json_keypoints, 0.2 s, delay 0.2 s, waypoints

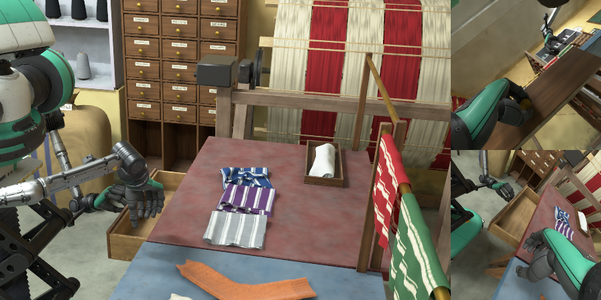R 462 -96 877, 0 -8 -100, 1 100 -8, 40, tips 15 19 125, 21 74 125, 4 74 125, -12 75 122, -28 77 109. L 310 216 713, 96 -14 -23, -20 24 -95, 7, tips 16 -36 124, 22 -60 126, 4 -55 124, -13 -53 121, -28 -55 110. Base. Camera 845 -1105 1513, -15 91 -39, 98 18 3
{"right": {"points": [461.6, -85.5, 997.1, 461.6, -125.4, 880.0, 462.0, -65.6, 875.0], "thumb": [15.1, 19.4, 124.6], "index": [20.9, 74.5, 125.4], "middle": [3.9, 74.3, 125.4], "ring": [-12.4, 75.1, 121.8], "little": [-27.6, 76.9, 109.5]}, "left": {"points": [195.0, 232.8, 741.1, 307.8, 219.0, 700.4, 313.0, 212.5, 725.6], "thumb": [15.8, -35.7, 123.8], "index": [21.7, -59.7, 125.6], "middle": [4.2, -54.8, 124.1], "ring": [-12.6, -53.4, 121.5], "little": [-27.8, -55.4, 109.6]}, "base": [0.0, 0.0, 0.000]}

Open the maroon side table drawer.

{"right": {"points": [460.7, -86.2, 997.2, 460.9, -125.1, 879.8, 461.8, -65.6, 875.3], "thumb": [15.2, 20.1, 124.6], "index": [20.8, 74.1, 125.3], "middle": [3.9, 73.5, 125.4], "ring": [-12.4, 73.9, 121.7], "little": [-27.5, 76.4, 109.5]}, "left": {"points": [164.7, 233.5, 741.9, 278.1, 218.5, 704.2, 282.0, 213.7, 723.3], "thumb": [17.0, -51.7, 117.8], "index": [20.7, -47.8, 121.6], "middle": [3.8, -54.0, 123.0], "ring": [-12.6, -53.5, 121.5], "little": [-27.8, -55.3, 109.6]}, "base": [-0.1, -0.2, 0.000]}
